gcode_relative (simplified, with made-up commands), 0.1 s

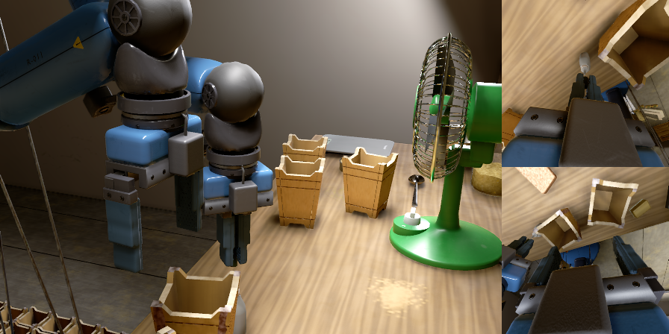R 609 -191 1100, 0 0 -100, 0 -100 0, 94. L 598 -19 998, 0 0 -100, -64 -77 0, 9. Camera 933 -610 1356, -44 84 -32, 88 47 1

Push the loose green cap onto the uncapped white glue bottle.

T2 G91 G1 X0.1 Y-0.3 Z-3.0 A0.0 B0.0 C0.0 S0.4
